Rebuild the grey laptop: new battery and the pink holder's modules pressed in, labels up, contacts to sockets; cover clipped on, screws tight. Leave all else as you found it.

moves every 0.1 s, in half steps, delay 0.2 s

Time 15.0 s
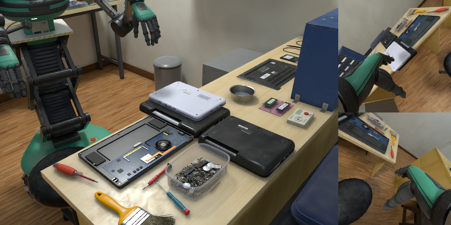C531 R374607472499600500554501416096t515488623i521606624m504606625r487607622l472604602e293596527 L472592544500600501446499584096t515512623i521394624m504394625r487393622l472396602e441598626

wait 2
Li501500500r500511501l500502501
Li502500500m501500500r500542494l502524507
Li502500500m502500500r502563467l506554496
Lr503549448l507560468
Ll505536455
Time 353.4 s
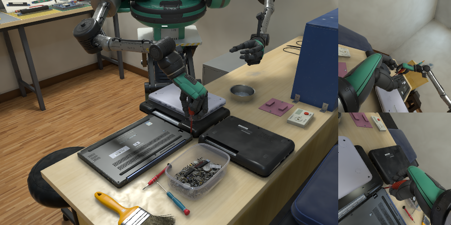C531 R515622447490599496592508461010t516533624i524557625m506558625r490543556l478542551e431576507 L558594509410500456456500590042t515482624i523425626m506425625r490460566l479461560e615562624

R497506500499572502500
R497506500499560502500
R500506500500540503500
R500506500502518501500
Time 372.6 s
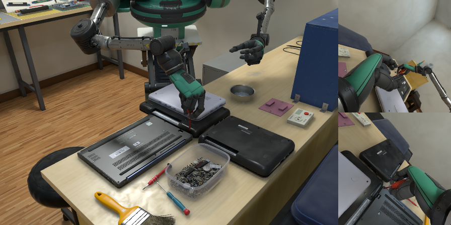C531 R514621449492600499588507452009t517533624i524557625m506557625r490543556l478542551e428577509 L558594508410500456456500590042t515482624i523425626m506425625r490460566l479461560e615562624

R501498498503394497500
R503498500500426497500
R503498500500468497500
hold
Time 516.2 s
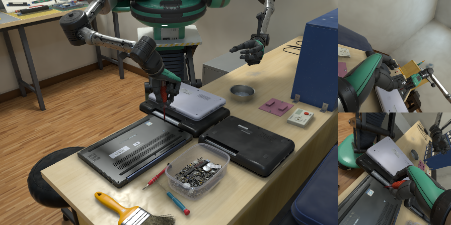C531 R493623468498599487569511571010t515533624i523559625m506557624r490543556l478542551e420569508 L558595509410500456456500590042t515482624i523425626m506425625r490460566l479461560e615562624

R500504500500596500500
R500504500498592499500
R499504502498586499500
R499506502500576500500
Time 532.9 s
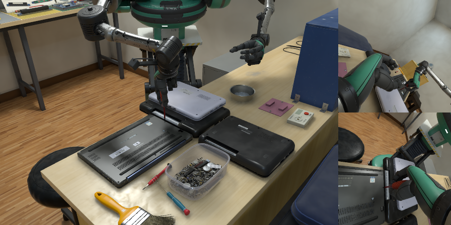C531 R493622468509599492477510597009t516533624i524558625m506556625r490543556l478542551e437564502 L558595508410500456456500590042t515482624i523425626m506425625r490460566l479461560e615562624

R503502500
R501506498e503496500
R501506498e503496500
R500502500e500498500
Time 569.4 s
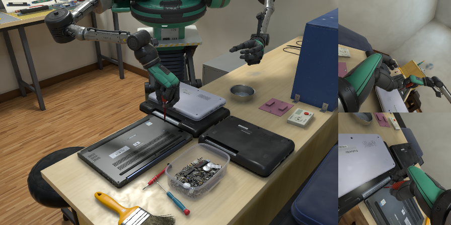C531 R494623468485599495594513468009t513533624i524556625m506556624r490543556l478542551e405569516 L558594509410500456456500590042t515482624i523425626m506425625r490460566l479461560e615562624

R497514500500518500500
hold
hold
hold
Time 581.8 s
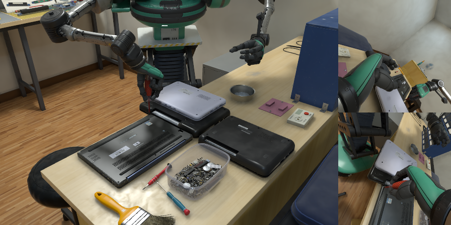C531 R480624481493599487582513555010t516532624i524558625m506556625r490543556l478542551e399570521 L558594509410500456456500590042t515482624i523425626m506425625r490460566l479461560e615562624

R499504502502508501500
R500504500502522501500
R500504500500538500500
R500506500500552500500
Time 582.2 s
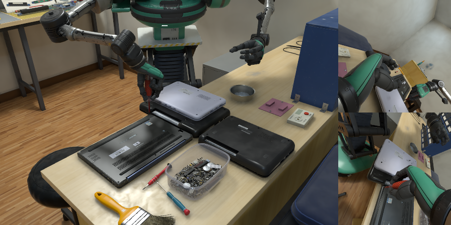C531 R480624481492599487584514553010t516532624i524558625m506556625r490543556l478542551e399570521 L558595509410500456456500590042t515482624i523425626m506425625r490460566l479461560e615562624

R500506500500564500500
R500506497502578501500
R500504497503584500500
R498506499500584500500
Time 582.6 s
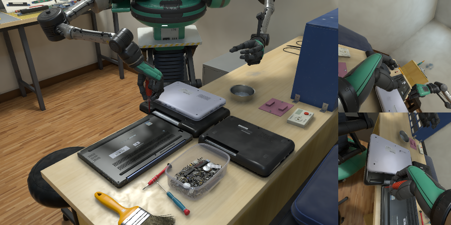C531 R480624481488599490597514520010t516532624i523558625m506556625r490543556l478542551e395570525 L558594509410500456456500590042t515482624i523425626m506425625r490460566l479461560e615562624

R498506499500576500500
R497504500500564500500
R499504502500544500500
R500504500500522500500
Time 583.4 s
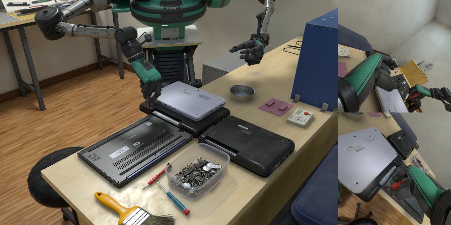C531 R480624481485599502583514445010t516532624i523558625m506557625r490543556l478542551e391570529 L558594509410500456456500590042t515482624i523425626m506425625r490460566l479461560e615562624

Rt500517494i499493497
R501500498
hold
R501502498
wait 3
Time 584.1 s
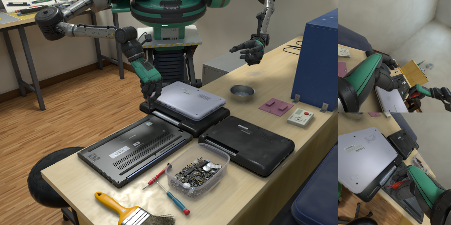C531 R480624480485599502583514445010t515533624i524558625m506557625r490543556l478542551e391570529 L558594509410500456456500590042t515482624i523425626m506425625r490460566l479461560e615562624

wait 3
R500500497
R500498497
hold
hold
Rt501517494i498493498m499493497
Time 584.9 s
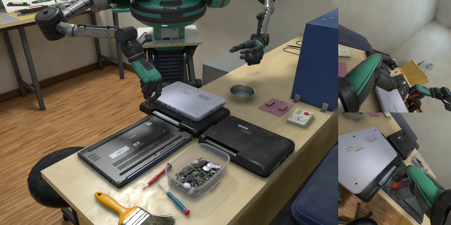C531 R480624480485599502583514445010t515533624i524558625m506557625r490543556l478542551e391570529 L558595508410500456456500590042t515482624i523425626m506425625r490460566l479461560e615562624

R498500499
hold
R500502500
hold
hold
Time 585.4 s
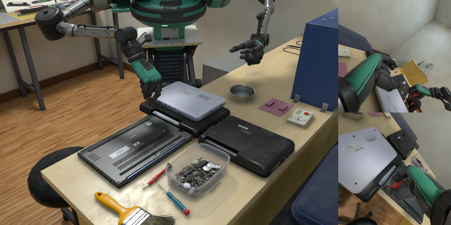C531 R480624480485599502583514445009t516533624i524558625m505556625r490543556l478542551e391570529 L558594509410500456456500590042t515482624i523425626m506425625r490460566l479461560e615562624

R500498500
hold
R499496502
R500498503
R500500503
hold
R500502500
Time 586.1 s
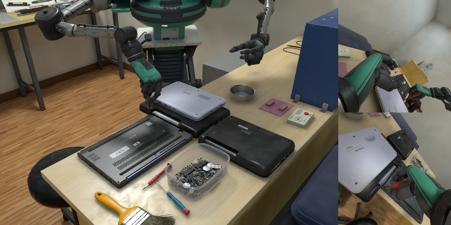C531 R480623480485599502583514445009t516533624i524558625m505556625r490543556l478542551e391570529 L558594508410500456456500590042t515482624i523425626m506425625r490460566l479461560e615562624

hold
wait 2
R500500500500508500500
R500502500500522500500
R497504500500538500500
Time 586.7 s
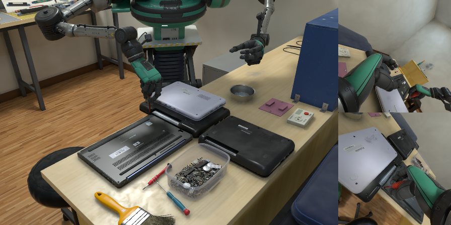C531 R480624480485599502583514445009t516533624i524558625m505556625r490543556l478542551e391570529 L558594509410500456456500590042t515482624i523425626m506425625r490460566l479461560e615562624

R497504500500550500500
R497506500502564501500
R498506499502576501500
R498504499500582500500
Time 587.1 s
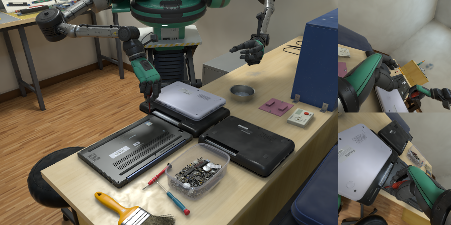C531 R480624480486599506567513427009t516533624i524558625m505556625r490543556l478542551e392572529 L558594509410500456456500590042t515482624i523425626m506425625r490460566l479461560e615562624

R496504499500584500500
R497504500502578501500
R497504500502566501500
R497504500500544503500
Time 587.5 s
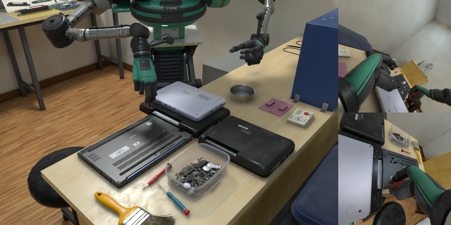C531 R480624480492599512517514402009t515533624i524558625m505556625r490543556l478542551e398578526 L558595509410500456456500590042t515482624i523425626m506425625r490460566l479461560e615562624

R499504502500522503500
hold
R499504502500500500500
hold
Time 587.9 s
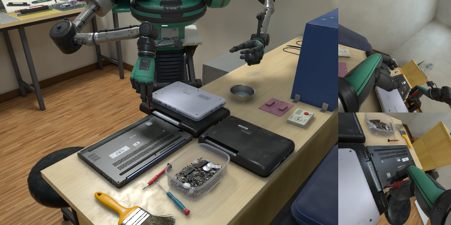C531 R480624480496599515483514402009t515533624i524558625m505556625r490543556l478542551e404582523 L558595509410500456456500590042t515482624i523425626m506425625r490460566l479461560e615562624

hold
R500496500
R500490500502494501500
R502490501500458500500
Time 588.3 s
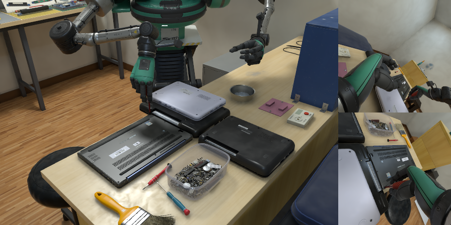C531 R480624480496599514483513402009t516533624i524558625m505556625r490543556l478542551e404582523 L558594509410500456456500590042t515482624i523425626m506425625r490460566l479461560e615562624

R500494503500418500500
R502498504500396500500e441458529
R502498504500392497500
R502498504500392497500
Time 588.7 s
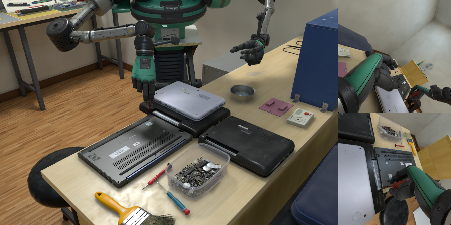C531 R480622480491599513512514402009t516533624i524558625m505556625r490543556l478542551e399579525 L558595508410500456456500590042t515482624i523425626m506425625r490460566l479461560e615562624

R500498503500394497500
R500498503500394497500
R497498503503394497500
R497498503503392497500
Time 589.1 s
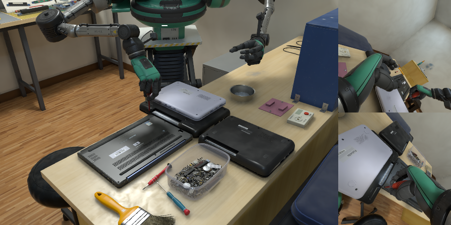C531 R480622481485599504578514439009t516533624i524558625m505556625r490543556l478542551e391572529 L558595509410500456456500590042t515482624i523425626m506425625r490460566l479461560e615562624

R500498503503392497500
R500498503501392498500
R499498502501394498500
R499498502501394498500t500516495e552500455
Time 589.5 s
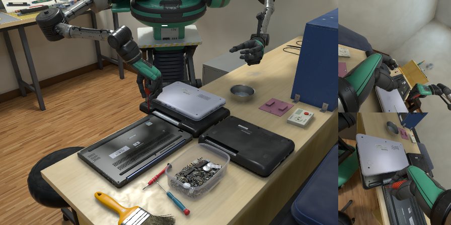C531 R480622481487599494599514510009t516533624i524558625m505556625r490543556l478542551e394571526 L558594509410500456456500590042t515482624i523425626m506425625r490460566l479461560e615562624

R499498502501392498500
R497500500502392501500
R497500500502392501500
R499500502502394501500e557484461
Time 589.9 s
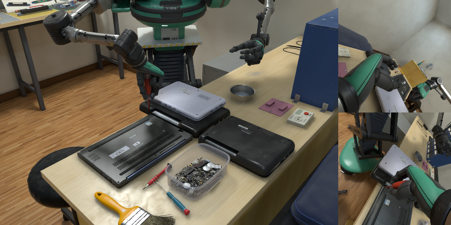C531 R480622481496599487563512576009t515533624i524558625m505556625r490543556l478542551e404572518 L558595508410500456456500590042t515482624i523425626m506425625r490460566l479461560e615562624

R500500500500400503500e546460462
R498500499500436503500
hold
R499500502500496500500
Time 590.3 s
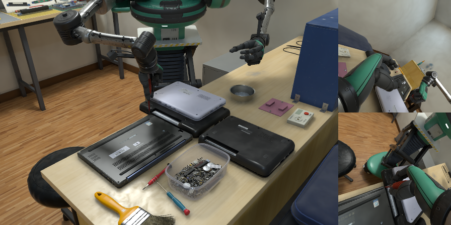C531 R480623482506599488493512599009t515533624i524558625m505556625r490543556l478542551e415568510 L558595508410500456456500590042t515482624i523425626m506425625r490460566l479461560e615562624

hold
hold
R503500497e504492498
R504502495
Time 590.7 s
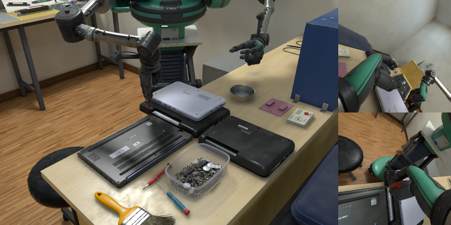C531 R480623482507599489482512598009t515533624i524558625m505556625r490543556l478542551e416567508 L558594508410500456456500590042t515482624i523425626m506425625r490460566l479461560e615562624

R503504497
R500508500
hold
hold
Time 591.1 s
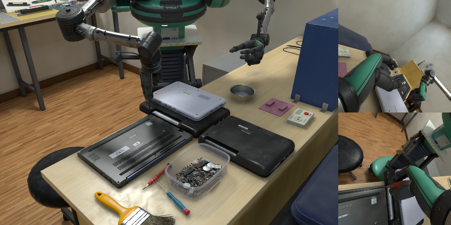C531 R480623481507599489482512598009t515533624i524558625m505556625r490543556l478542551e417566508 L558595509410500456456500590042t515482624i523425626m506425625r490460566l479461560e615562624

R500500500500502500500
R500502500500514500500
R500502500500528500500
R502504501500544500500
R502504501500556500500
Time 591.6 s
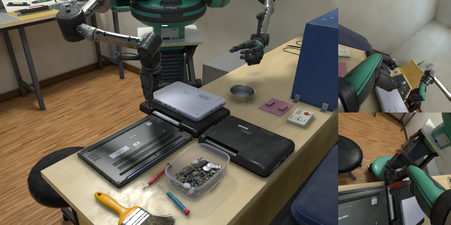C531 R480624481506599489486512598009t515533624i524558625m505556625r490543556l478542551e417566508 L558595509410500456456500590042t515482624i523425626m506425625r490460566l479461560e615562624

R500504500500572500500
R500504500500584500500
R500504500500588500500
R500504500501584498500
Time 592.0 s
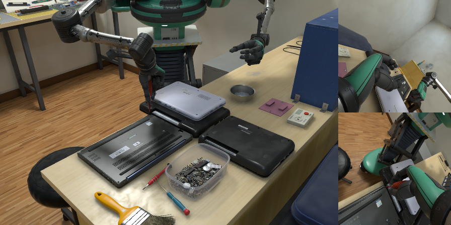C531 R480624481501599487525513596009t515533624i524558625m505556625r490543556l478542551e412568512 L558595509410500456456500590042t515482624i523425626m506425625r490460566l479461560e615562624

R500504500501572498500
R500504500500556500500
R499504502500532500500
hold
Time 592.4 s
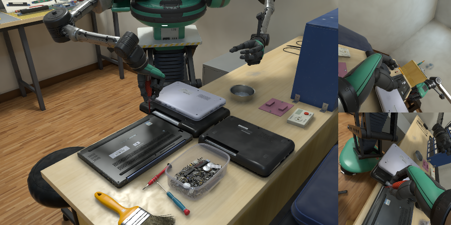C531 R480624481494599488574512566009t515533624i524558625m505556625r490543556l478542551e402569518 L558595509410500456456500590042t515482624i523425626m506425625r490460566l479461560e615562624

hold
R499504502503502500500
R500504500502514501500
R500504500502530501500
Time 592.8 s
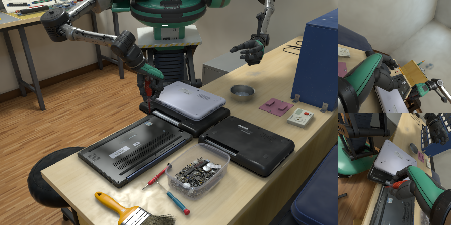C531 R480624481492599489583513555009t515533624i524558625m505556625r490543556l478542551e400569520 L558595509410500456456500590042t515482624i523425626m506425625r490460566l479461560e615562624

R499504502500546500500
R497504500500558500500
R497504500500572500500
R498506499502582501500
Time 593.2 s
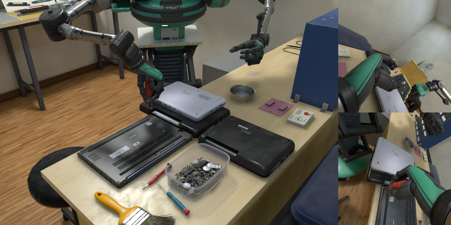C531 R480624481490599491592513537009t515533624i524558625m505556625r490543556l478542551e397569522 L558595509410500456456500590042t515482624i523425626m506425625r490460566l479461560e615562624

R500506500502584501500
R500504500500582500500
R499504502500570500500
R499504502500556500500
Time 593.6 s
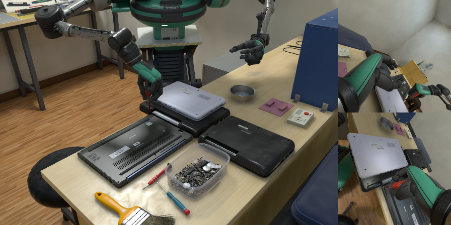C531 R480624480486599498598513483009t515533624i524558625m505556625r490543556l478542551e392568527 L558594509410500456456500590042t515482624i523425626m506425625r490460566l479461560e615562624

R499504502500532500500
R499504502500512500500
hold
hold
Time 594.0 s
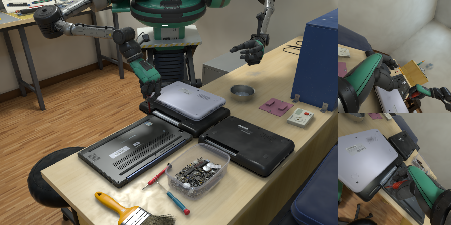C531 R480624481487599503584513447009t515533624i524558625m505556625r490543556l478542551e390569529 L558595509410500456456500590042t515482624i523425626m506425625r490460566l479461560e615562624

R500504500502502501500
R500506500502516501500
R498506499502530501500
R498504499500546500500
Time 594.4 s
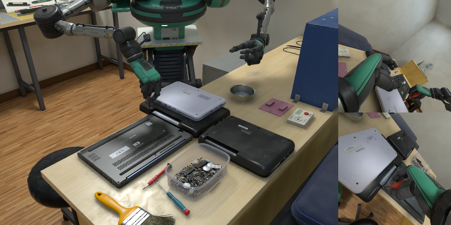C531 R480624481487599503582513444009t515533624i524558625m505556625r490543556l478542551e390569529 L558594509410500456456500590042t515482624i523425626m506425625r490460566l479461560e615562624

R498504499500558500500
R498504499500570500500
R498506499500580500500
R498504499502584501500
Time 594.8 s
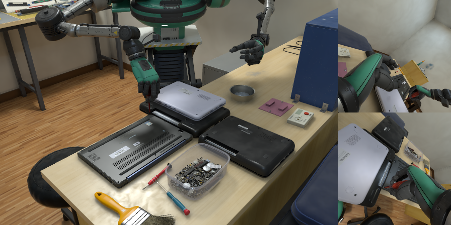C531 R480624480489599508557513419009t515533624i524558625m505556625r490543556l478542551e391571529 L558594509410500456456500590042t515482624i523425626m506425625r490460566l479461560e615562624

R498504499502584501500
R498506499499572502500
R500504500499556502500
R499504502499534502500
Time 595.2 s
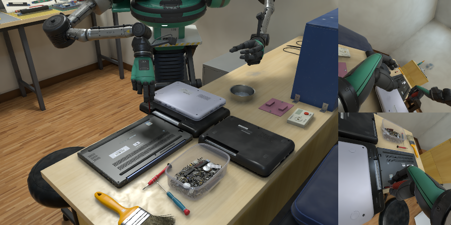C531 R480624480495599513503513401009t515533624i524558625m505556625r490543556l478542551e398577525 L558594509410500456456500590042t515482624i523425626m506425625r490460566l479461560e615562624

hold
R500504500502502501500
hold
hold
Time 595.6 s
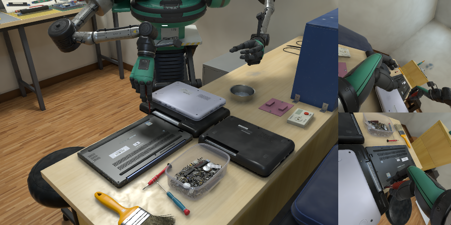C531 R480624480498599513482513402009t515533624i524558625m505556625r490543556l478542551e403580523 L558594509410500456456500590042t515482624i523425626m506425625r490460566l479461560e615562624

R499496502
R499490502500494500500
R502490501500458500500t500517494
R504494501500418500500
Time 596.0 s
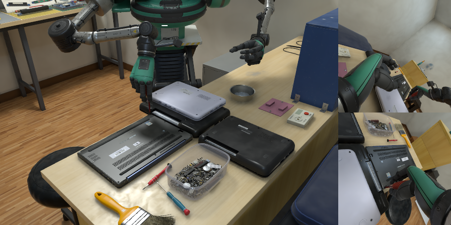C531 R480623480497599514483513402009t515533624i524558625m505556625r490543556l478542551e403580523 L558595508410500456456500590042t515482624i523425626m506425625r490460566l479461560e615562624

R502498501500396500500e446460526
R502498501500392500500
R503498503501392498500
R503496503501394498500
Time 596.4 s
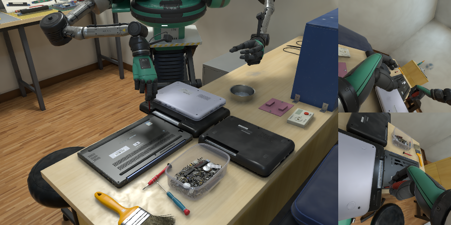C531 R480622481489599510540514409009t515533624i524558625m505556625r490543556l478542551e396575526 L558595509410500456456500590042t515482624i523425626m506425625r490460566l479461560e615562624

R502498501500394497500
R502498501500394497500
R502498501501392498500
R500498503500392500500
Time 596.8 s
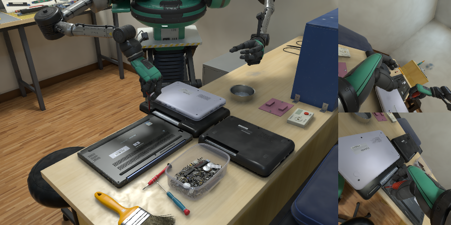C531 R480622481485599501592515463009t515533624i524558625m505556625r490543556l478542551e391570529 L558594509410500456456500590042t515482624i523425626m506425625r490460566l479461560e615562624

R500498503500392500500e537500463
R500498503500394500500
R500498503502394501500
R497500503502392501500
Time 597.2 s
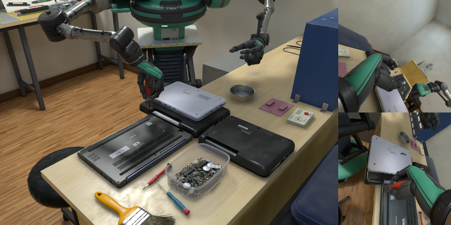C531 R480622481487599491595515529009t515533624i524558625m505556625r490543556l478542551e396570523 L558594508410500456456500590042t515482624i523425626m506425625r490460566l479461560e615562624

R497500503502392501500
R496500502502394501500e556492463
R497500500500394503500
R496500499499400502500e547480471
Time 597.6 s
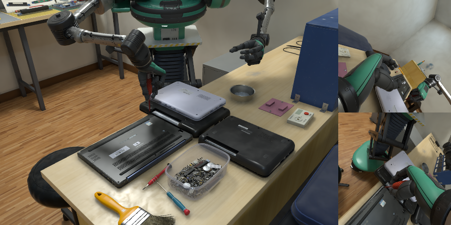C531 R480622481500599485538514591009t515533624i524558625m505556625r490543556l478542551e407571515 L558595508410500456456500590042t515482624i523425626m506425625r490460566l479461560e615562624

R497500500500436503500
R498500499500476503500
hold
hold
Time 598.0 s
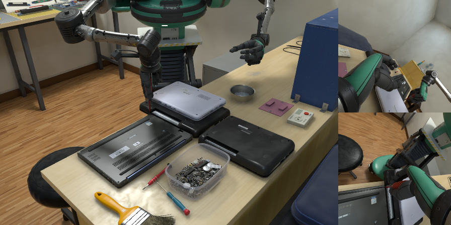C531 R480622481507599487483514597009t515533624i524558625m505556625r490543556l478542551e416568509 L558595508410500456456500590042t515482624i523425626m506425625r490460566l479461560e615562624

R499502502
R500506503
R499506502
hold
hold
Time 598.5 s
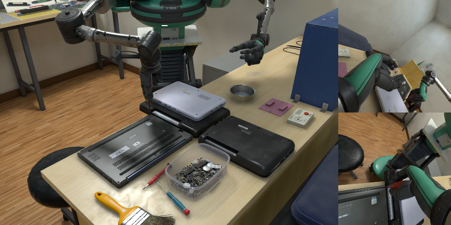C531 R480623481507599487483514597009t515533624i524558625m505556625r490543556l478542551e416568509 L558595508410500456456500590042t515482624i523425626m506425625r490460566l479461560e615562624

Rt501512496i499495499m501496498
R500500500500502500500
R502502501500514500500
R502504501500528500500
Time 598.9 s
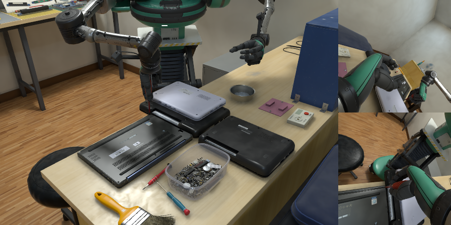C531 R480624481507599487483514597010t515533624i524558625m506556625r490543556l478542551e416568509 L558595509410500456456500590042t515482624i523425626m506425625r490460566l479461560e615562624

R502504501500544500500t500514496
R500502500500556500500t501515495i498494498m500495497
R500504500498572499500t501517494i498493497m500494497
R502504501498584499500t501518494
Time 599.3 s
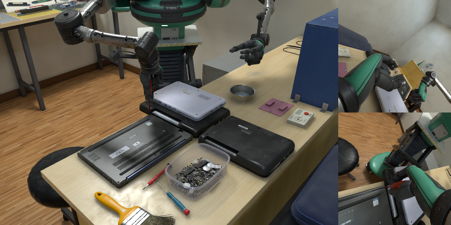C531 R480624482504599486501514599010t515532624i524558626m506556625r490543556l478542551e414569510 L558594509410500456456500590042t515482624i523425626m506425625r490460566l479461560e615562624

R503504500501588498500
R501504498501584498500
R500504500501572498500
R500504500500556500500
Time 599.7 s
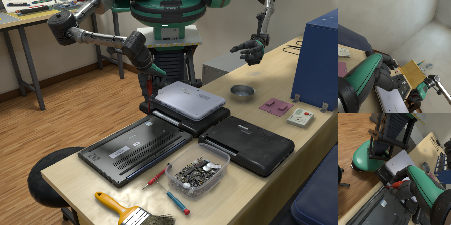C531 R480624481496599485554515583010t515532624i524558625m506556625r490543556l478542551e406571516 L558594509410500456456500590042t515482624i523425626m506425625r490460566l479461560e615562624

R500504500500532500500
hold
hold
R499500502
